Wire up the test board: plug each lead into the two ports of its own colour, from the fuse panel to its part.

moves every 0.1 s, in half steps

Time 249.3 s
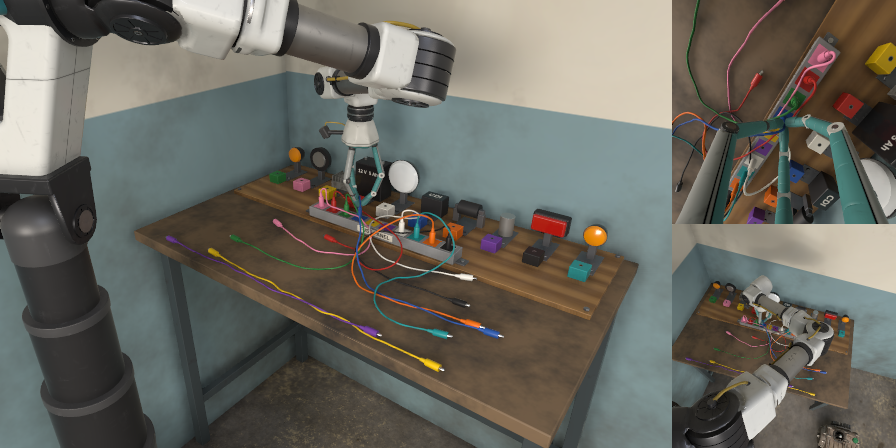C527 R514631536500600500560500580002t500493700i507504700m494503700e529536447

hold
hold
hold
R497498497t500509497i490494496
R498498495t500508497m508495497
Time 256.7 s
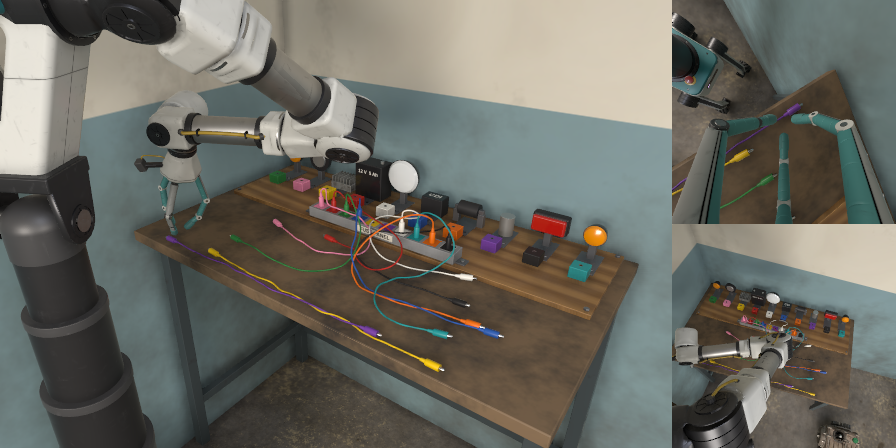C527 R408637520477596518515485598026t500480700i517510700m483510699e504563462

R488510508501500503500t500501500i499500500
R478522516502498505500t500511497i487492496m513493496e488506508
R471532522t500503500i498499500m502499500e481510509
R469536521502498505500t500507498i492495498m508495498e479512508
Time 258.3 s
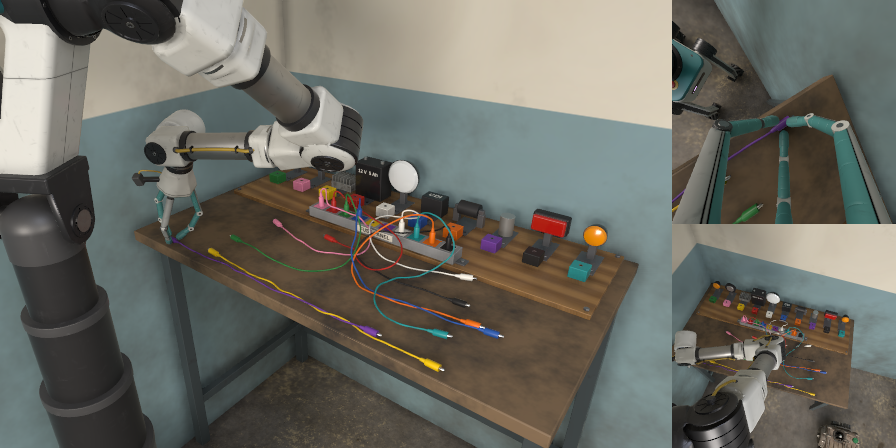C527 R401647526473594520515483598015t500485700i510505697m487508699e497567464

Ri506504504
hold
Ri501501502
hold
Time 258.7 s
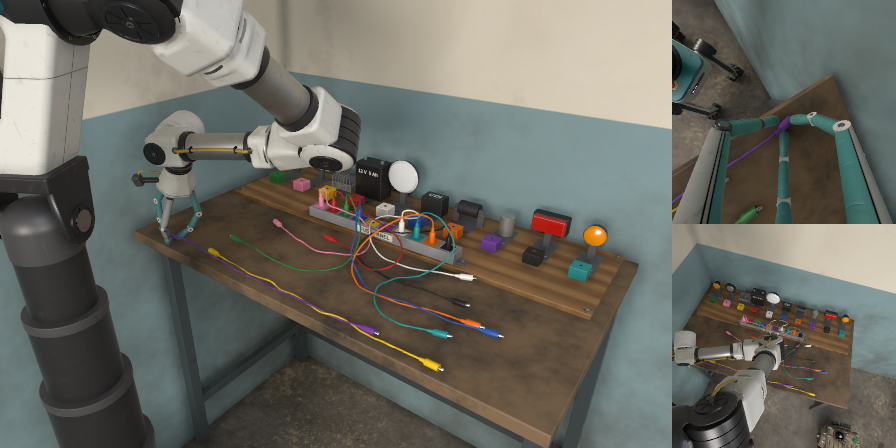C527 R400648526473594520515484598019t500485700i515509701m487508699e497568464

hold
Ri500500501
Rt500502500i498499500m501499500
R499504497501500503500t500505500i498499499m504498500
R500506496504500506500t500505500
Rt500501500m504498500
R502504496t500504498i492494497m505497498
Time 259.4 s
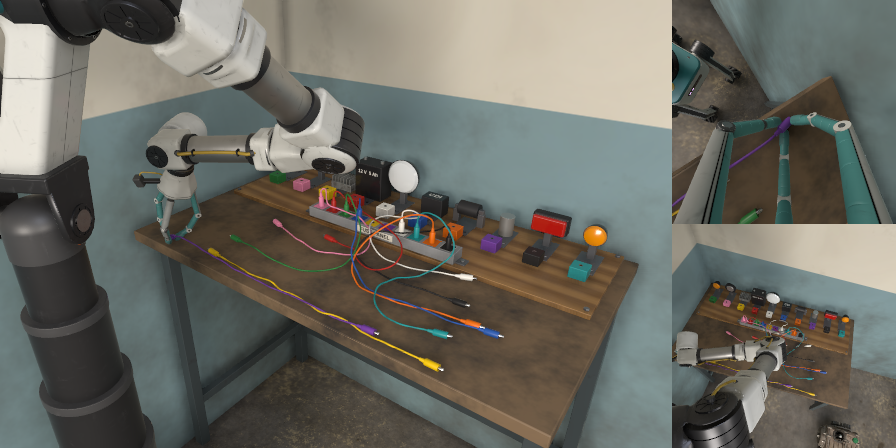C527 R400648526470593521515482597014t500488700i514509700m490506700e498568462

R501504498502500501500t500506497i488492496m508495496
R501502498t500508497i487491496m509494496
R502488496t500509497i486492496m510494496
R505470493t500509497i486491495m511494495
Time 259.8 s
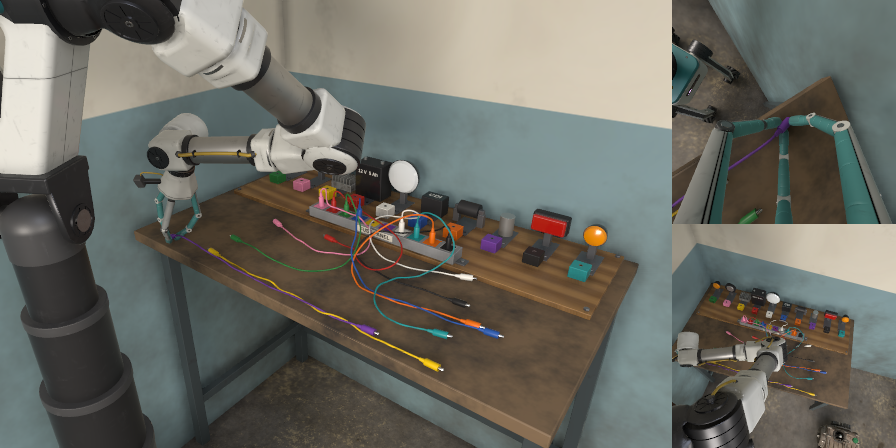C527 R400648526470593522515482597011t500489699i512508699m491505699e498568462

R505448493t500510496i485490494m513493494
R505432493t500508498i489492496m510495496
R502442494e519474511
Rt500507498
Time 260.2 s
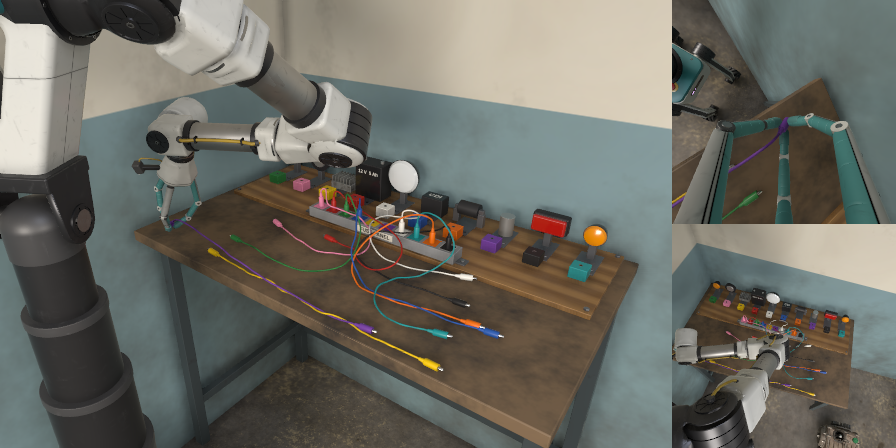C527 R402639525470593522515482597009t500490699i511506699m492505698e501565462

Rt500508497i490494496
R498494499
hold
hold
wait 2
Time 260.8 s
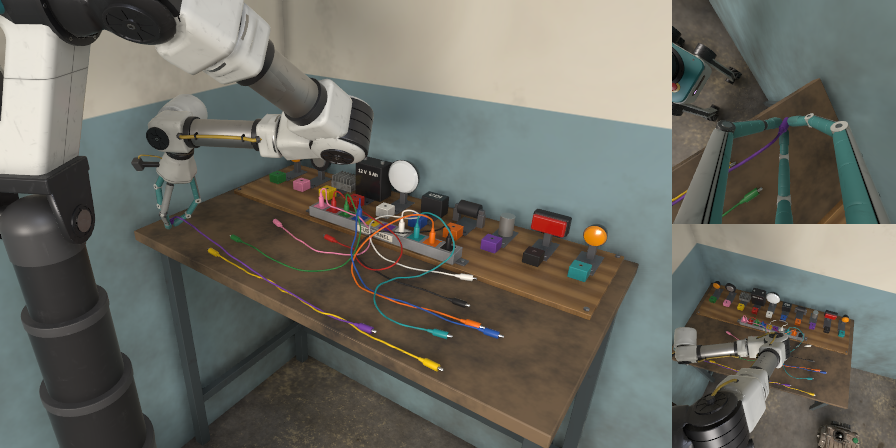C527 R402638525470593522515482597009t500490699i511506699m492505698e502564463

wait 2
R507472499
R520448498497502497500t500512495i484491493m515490493
R549424497492506492500t500515494i480488491m519488491
R576420496487510490500t500515494i480488491
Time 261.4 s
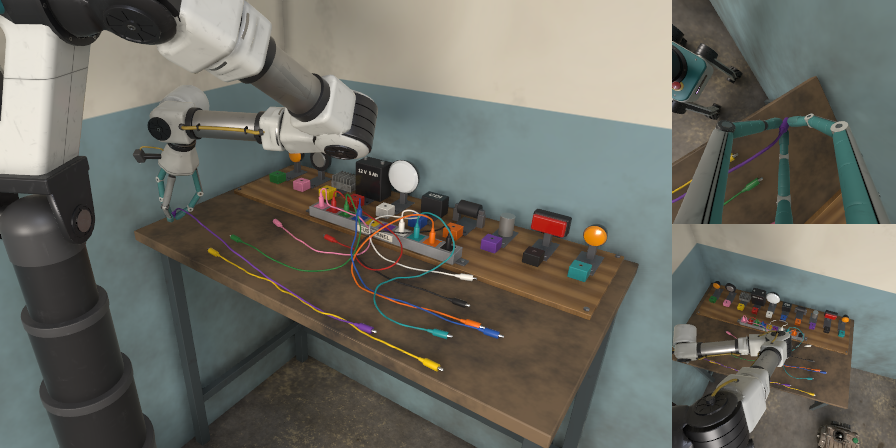C527 R405632525472594521516483597008t500491698i510507699m492505698e504561464

R599422497484514487500m519488491
R615432495482514486500
R624442495482514486500i480488490e565428480
R631450495484512487500
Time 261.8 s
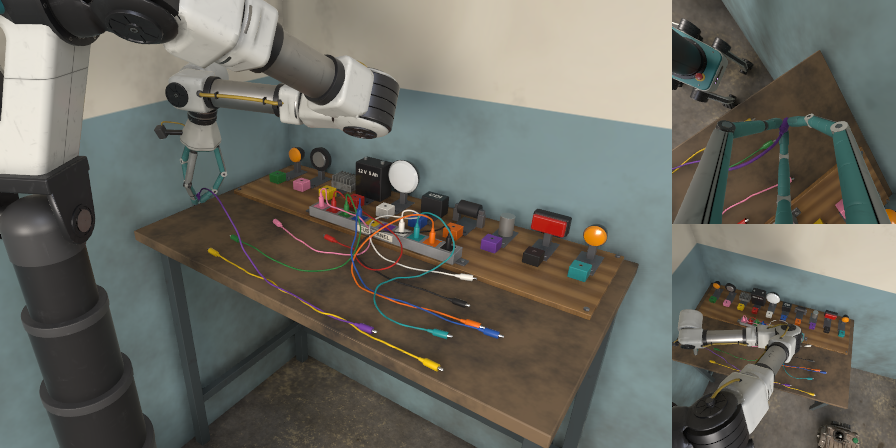C527 R422622524479597515522490597007t500491698i510507699m492505698e513551462

R632456496483512488500
R634462497483512488500
R636466498485512489500
R637472496486512487500
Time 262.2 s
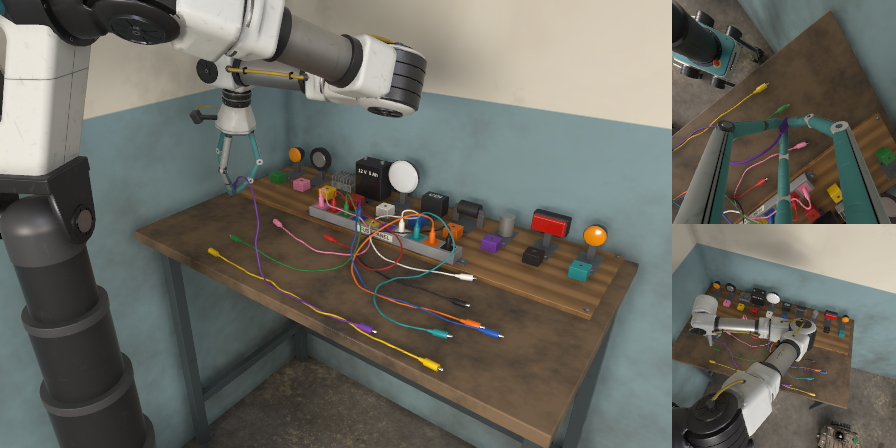C527 R441616523485599508527496596007t500491698i510507698m492504698e522542457

R637474496486510487500
R637478496486510487500e540448458
R638482498485512489500
R638484498486512487500
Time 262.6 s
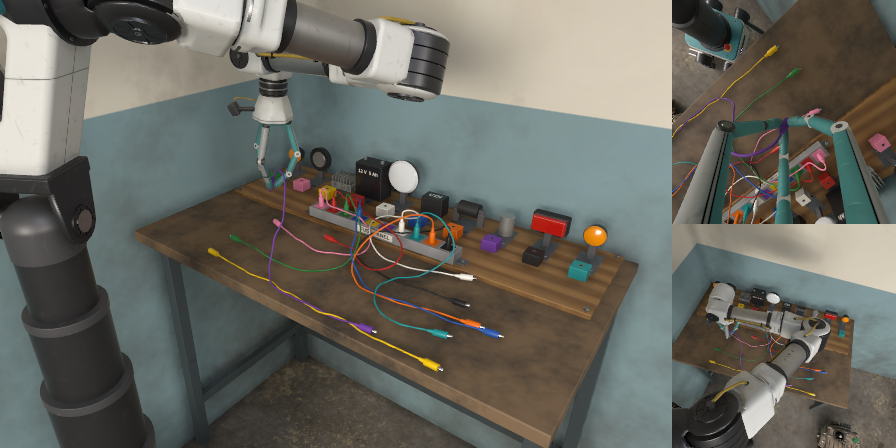C527 R464613523492600502533501595007t500491698i510507698m492504698e529534450

R638488498484512487500
R638488498484512487500
R640492499484514487500
R640496499482514486500
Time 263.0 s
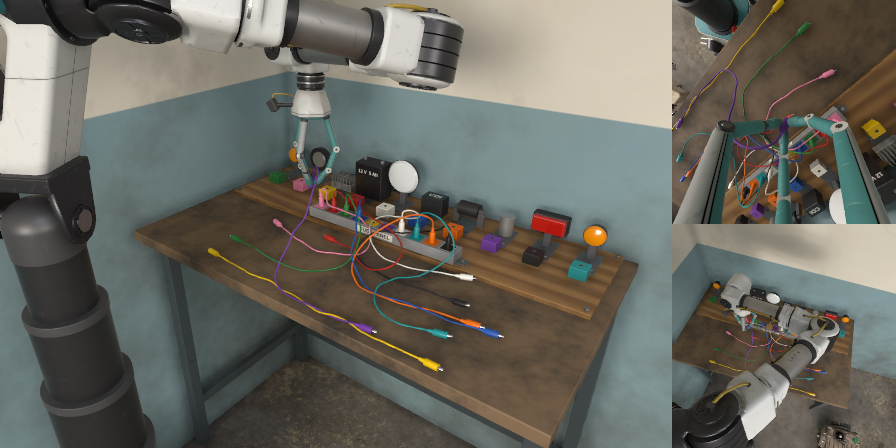C527 R489611522498600492540507591007t500491698i510507698m492504698e532529446

R639500501481516483500
R636504502479516482500t500516494i479486490m521487490
R630512506478518480500t500518493i476484488m524486488e489496530
R624520506475520478500t500521491i473483486m527484486
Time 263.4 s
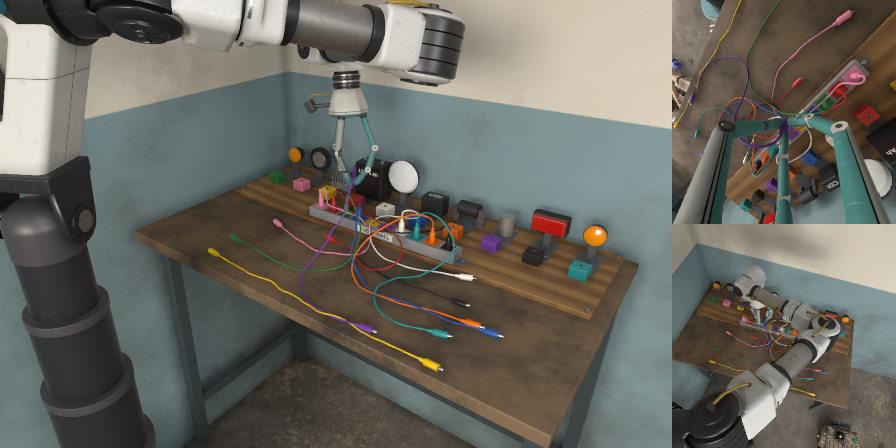C527 R512612522506598482549513586007t500491698i510506698m492504698e531528448

R606528507475522478500t500522491i471482485m528483485
R586534509475520478500
R558542507481514483500t500518493i475484488m524486488
R535542504t500516494i478486490m521488490
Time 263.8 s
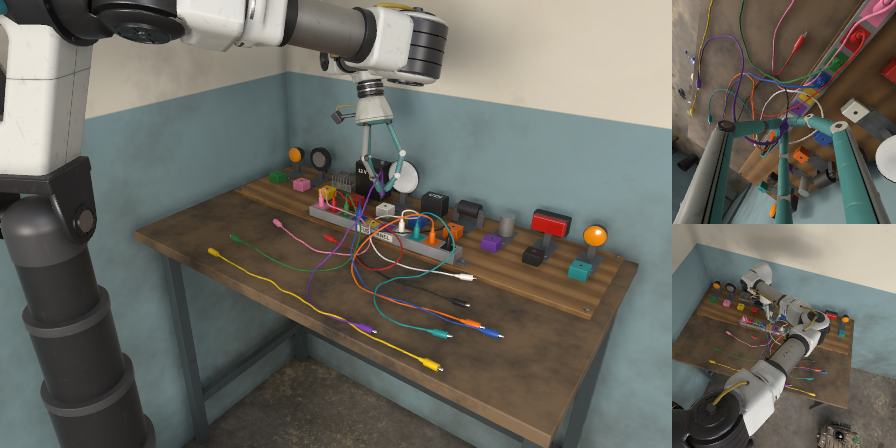C527 R526616523512594469559519579006t500492698i510506698m492504698e527530456

R515532500t500514495i480487491m519489491
hold
hold
R498500499
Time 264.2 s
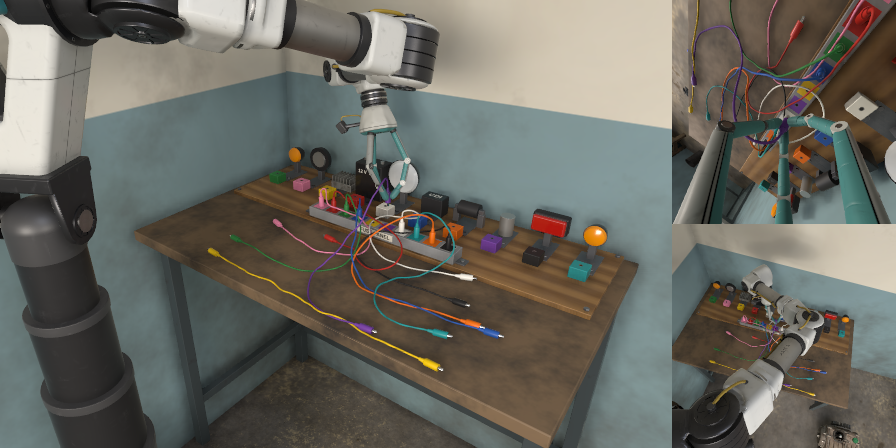C527 R530622523515593465561519577007t500491698i510506699m492504698e525532458

hold
hold
hold
R494516498506500501500
R490534498510500502500
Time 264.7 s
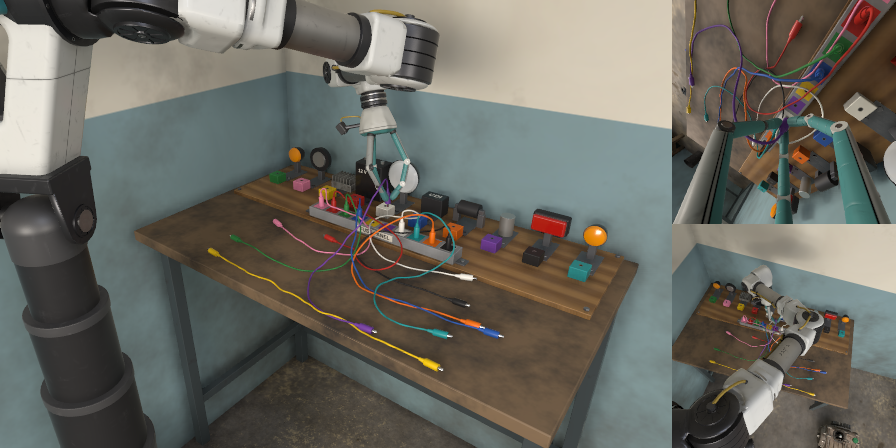C527 R530623523515593467561518577007t500491698i510506699m492504698e525533458

R490548498514500504500
R491548496515500504500
R495544496
R500536496508500501500
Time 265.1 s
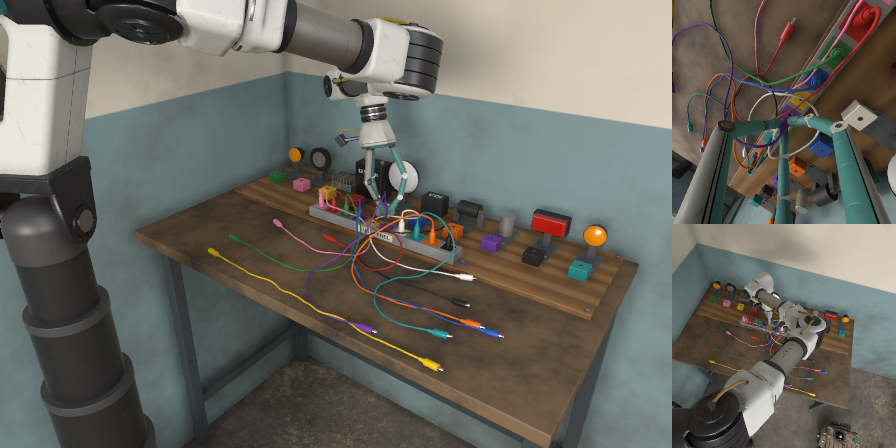C527 R529631524513595473561514578007t500491698i510506699m492504698e526535455

R502526496
R502518496
R504512495
R504510495
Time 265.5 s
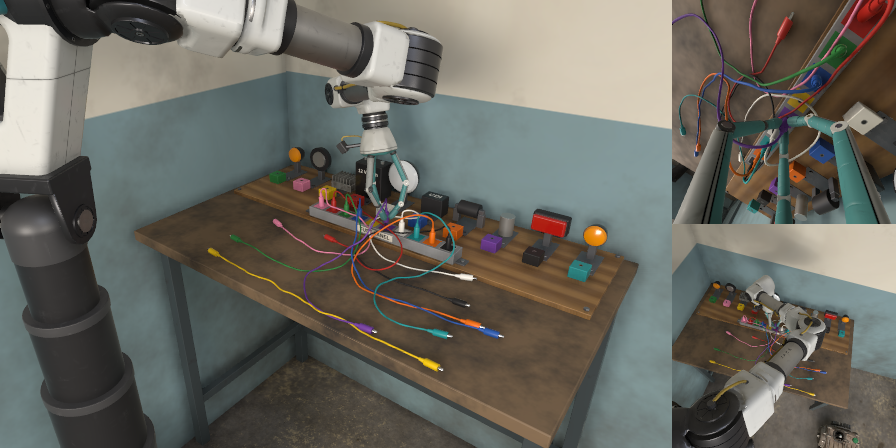C527 R529635523513596474561513578007t500491698i510506699m492504698e526537454

R502508496
R498506499
R494504498
R493504495
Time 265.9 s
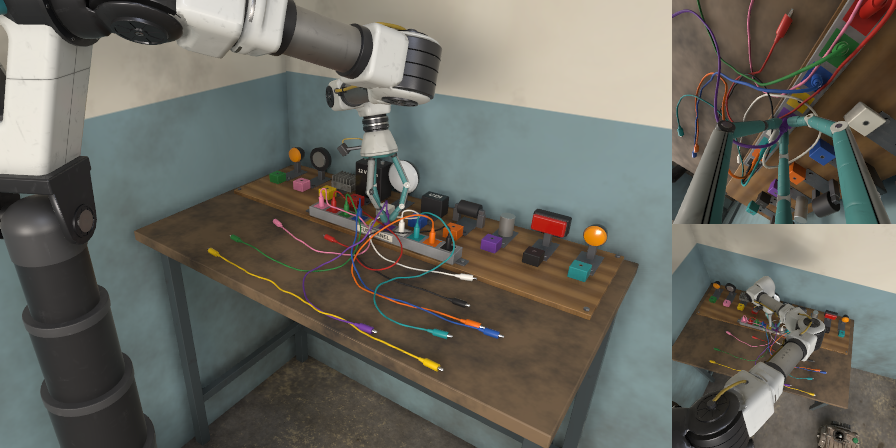C527 R530636523513596474561513578007t500491698i510506699m492504698e526537454

R498504495
R502504494t500517494i478485489m522487490
R501506498t500519492i475483487m525486487
R497506501t500521491i472482485m527484485
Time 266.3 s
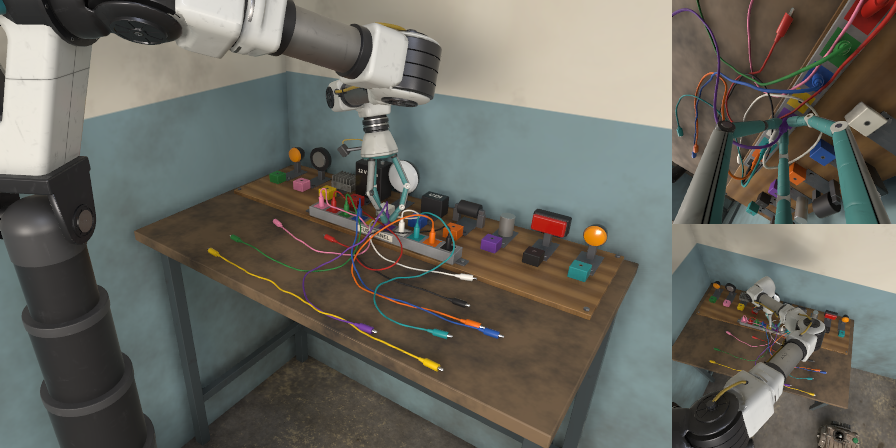C527 R530636523513596474560513579006t500491698i510506698m492504697e526537454

R494506499
R493506495m527485486
R498508495
hold
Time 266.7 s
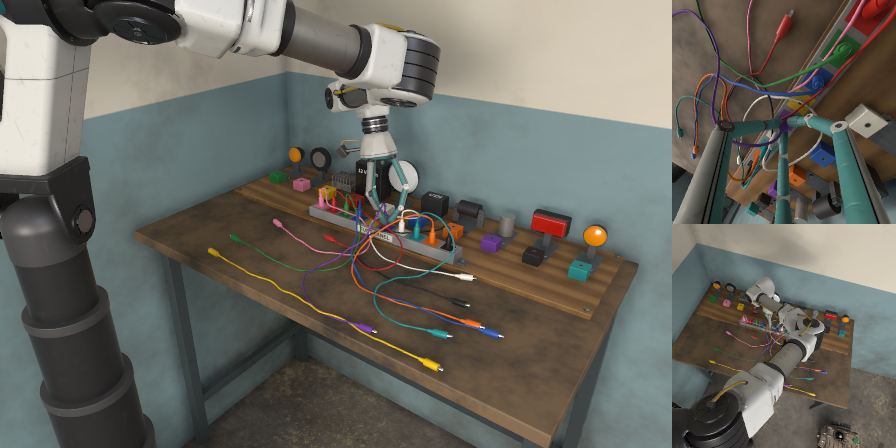C527 R529637523513596474561513579006t500491698i510506698m493503697e525538454

R502508496
R499506497
hold
hold
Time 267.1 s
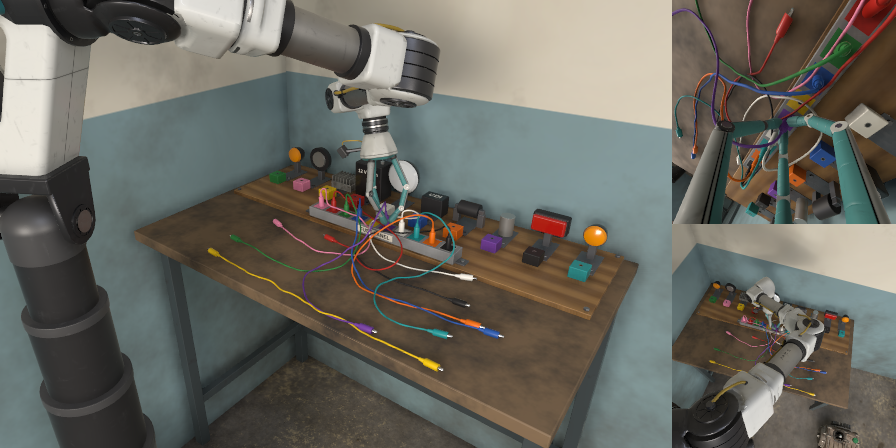C527 R530637523513596474560513579006t500491698i510506698m493503697e525538454

R496502498t500511496i485491494m514493494
R496496500t500501500i500500501m500500501
Rt500499500i501500500m499500500
R497494501502502501500t500499500i501500500m499500500
R499488497511500505500
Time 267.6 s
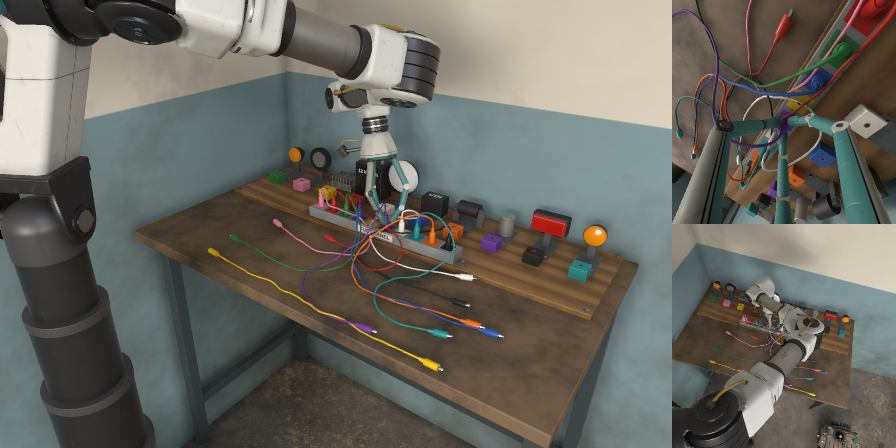C527 R529637523512596474561513578011t500489698i512507699m490504698e525538454

R501482494520500509500m501500499
R502476490527500514500t500501499m502500499
R502472490530500515500t500502499i499500499
R502470490532500516500m502499500e540462423
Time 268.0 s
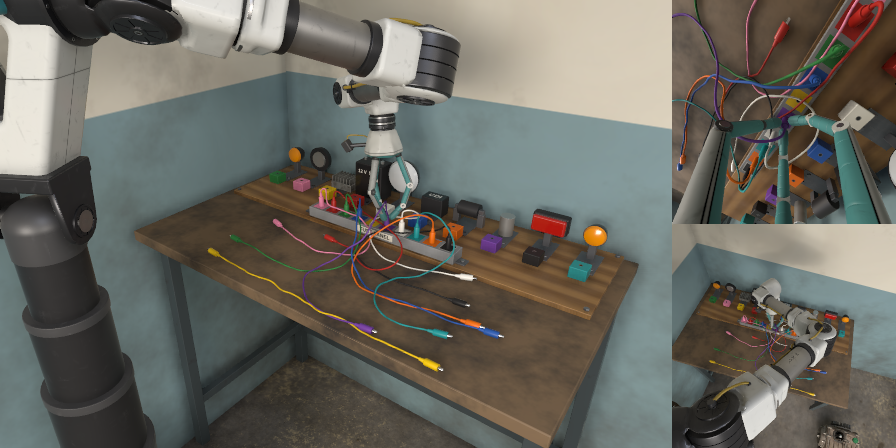C527 R530634523507599486560507580010t500489697i512507699m491504697e530535445

R501468492532500516500t500501500i498499499
R501474492523500512500
Rt500498501i500500501m498502501
Rt500496501i501501501m496503501
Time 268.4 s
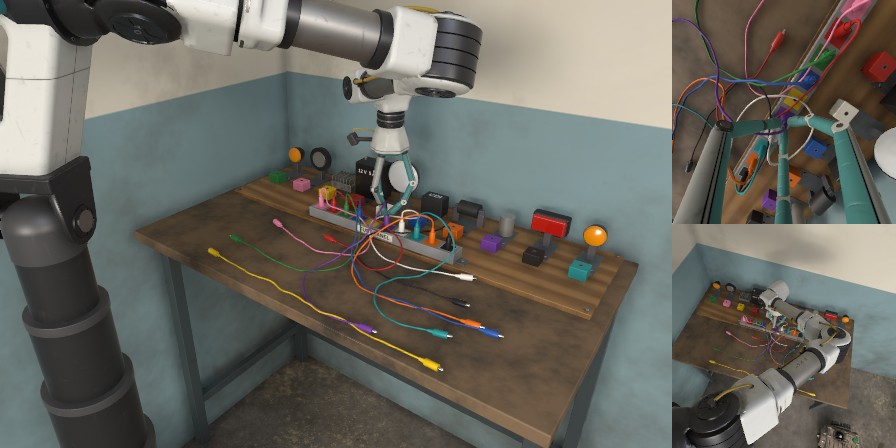C527 R530631523500600500560500580009t500489698i511507699m491504698e535529436

R496496498502500501500m496503502
Rt500497501i501501500
Rm498501501
Rt500499501i501500501
R497498501m499501500
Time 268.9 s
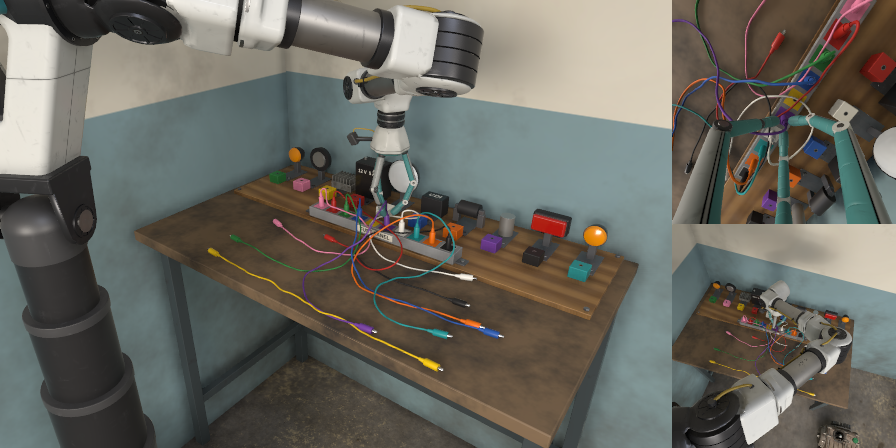C527 R530631523500600500560500580016t500485699i512508699m488507699e535529435

R496498505t500502500i499499500m502499500
Rt500505500i495497500m504498500
hold
Rt500505500i496498500m504498500
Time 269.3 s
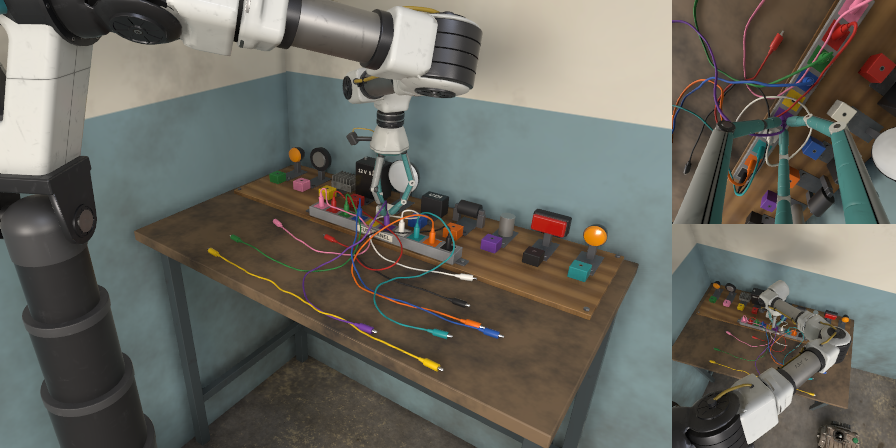C527 R529631524499600500560500580008t500489699i509505700m490505699e535530436

Rt500505500i495497500m504498500
Rt500505500m504498500
Rt500501500i499499500m501500500
Rt500506498i493496497m507496497
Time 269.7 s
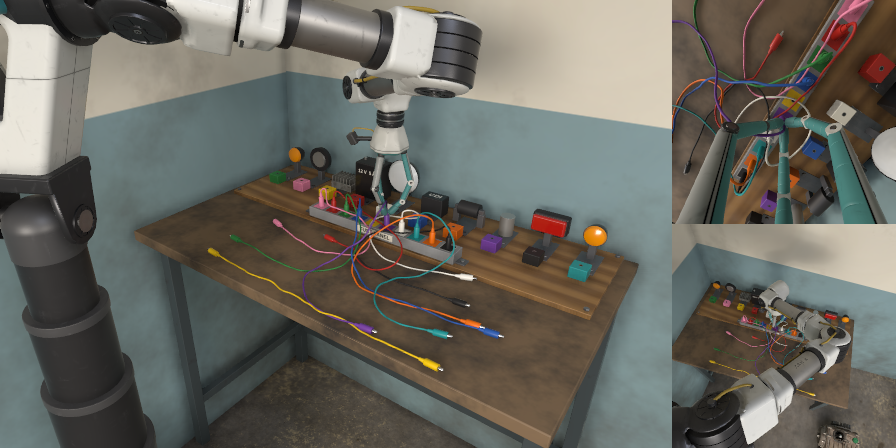C527 R529631524499600500560500580002t500493700i506504700m493504700e535529436

Rt500510496i487492494m512493495
Rt500513495i484491493m516491493
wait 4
R500498496t500511496i486492494m513492494
R501498492t500510496i487492494m512493495
R501500492t500509497i488493495
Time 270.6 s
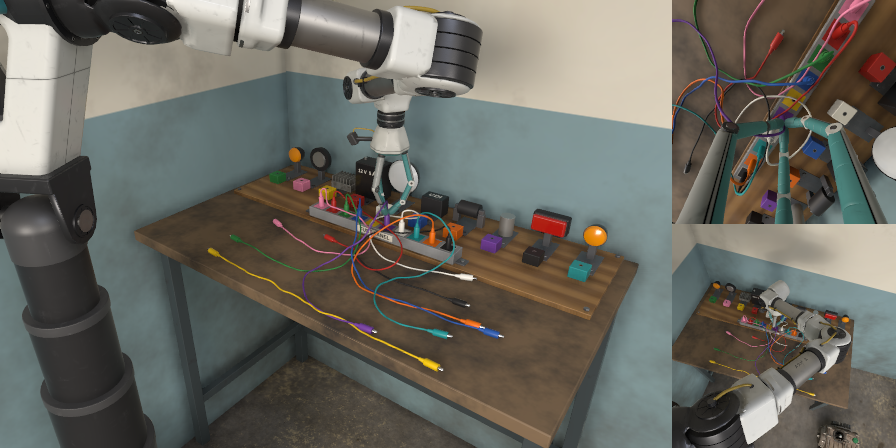C527 R530631524500600500560500580001t500494699i506504700m493504699e535529435

R499504493m511494496
R497508497t500508497i489493495
R497512497m510494496
R497516497
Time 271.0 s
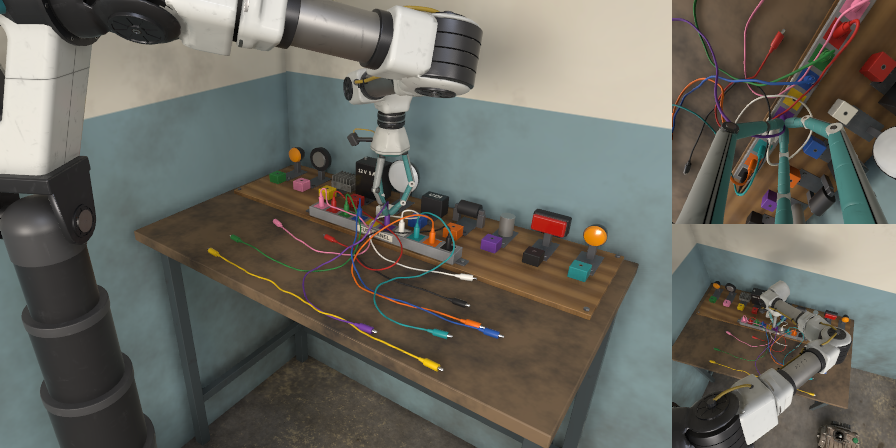C527 R530631523500600501560500580001t500494699i506504700m493504699e535529435

R498520495
R496524494
R496528494i490494496
R497530492t500507498
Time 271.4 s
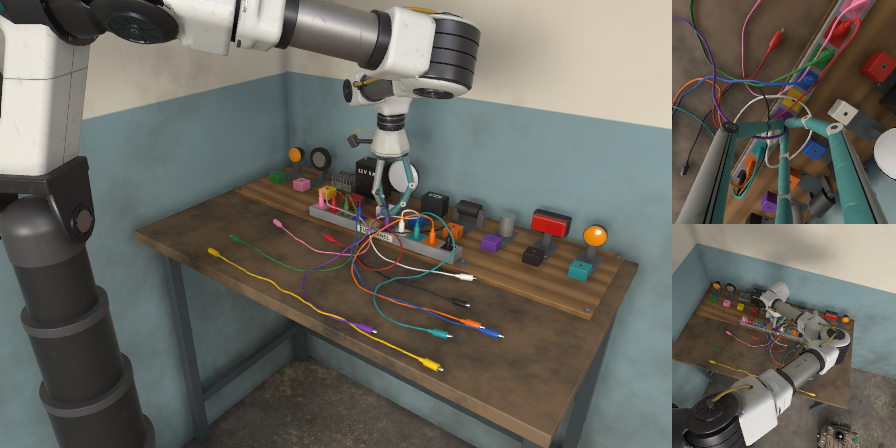C527 R530632524500600501560499580001t500494699i506504699m494504699e535530435

R498532490
hold
R496522494
hold
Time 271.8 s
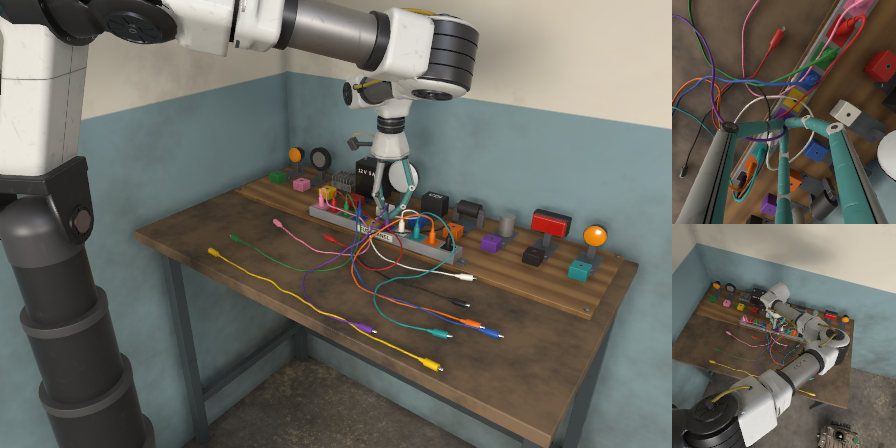C527 R530633523500600501560499580001t500494699i506504699m493504699e535531435

hold
R497514497
R497506497
R497500497
R497496497
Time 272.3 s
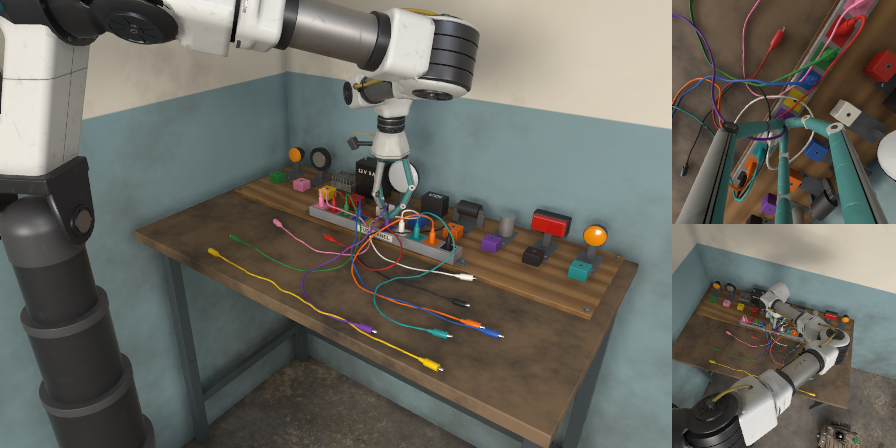C527 R530633523500600501560500580001t500494699i506504699m493503699e535531435

R497494497
R496492498
hold
hold
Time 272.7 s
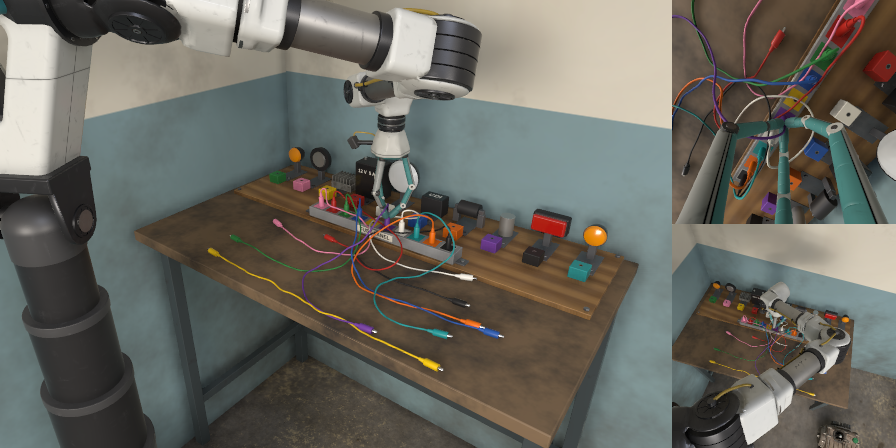C527 R530633523499600500560500580002t500494699i507504700m493504699e535530435

hold
hold
hold
R496492498
hold
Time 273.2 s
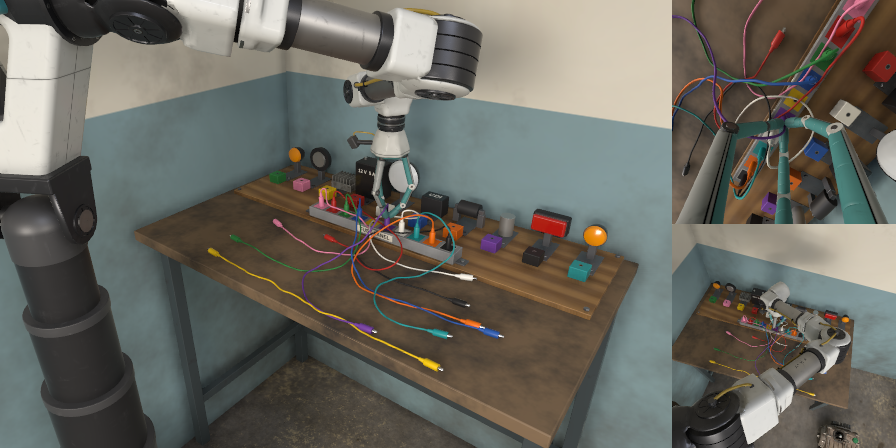C527 R530633523499600500560500580002t500494699i507504700m493504699e535530435

hold
hold
R494494499t500506498i491495497m508496497
Rt500498499i499499498m501500498
R492492499t500490500i507504499m493504500
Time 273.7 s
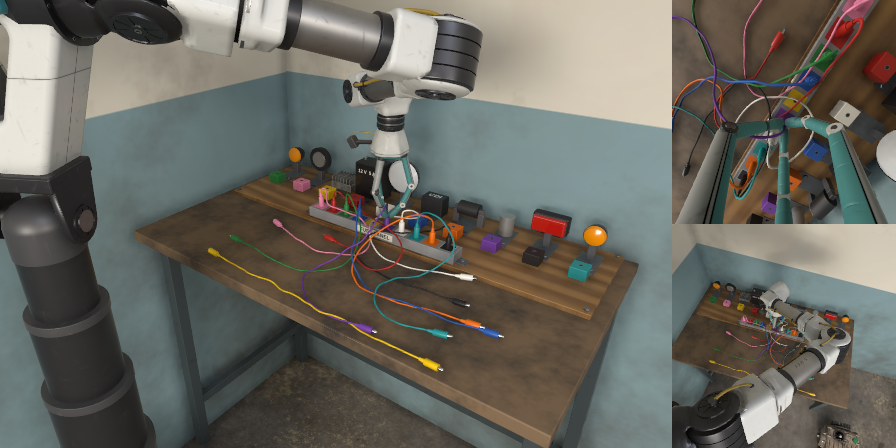C527 R529632523500600500560500580004t500492699i507504699m492504699e535530435

R494486499t500488500i510505500m491506500
R494466498t500490501i510505501m491506501
R492448499500498500500m495503500
R490442498500488500500t500499500i501501500m499501500
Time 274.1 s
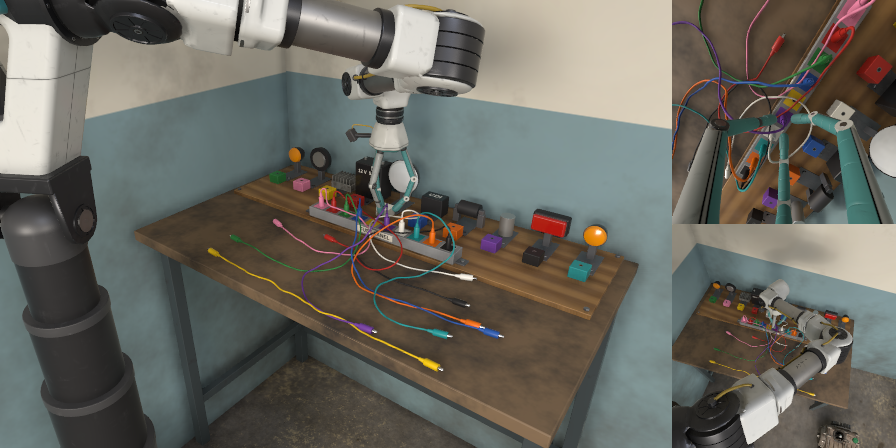C527 R529627523500600501559500580027t500480700i517510700m483510699e535529435

R486448498500476500500
R487462499500464500500
R487474499500456500500
R487482501500454500500
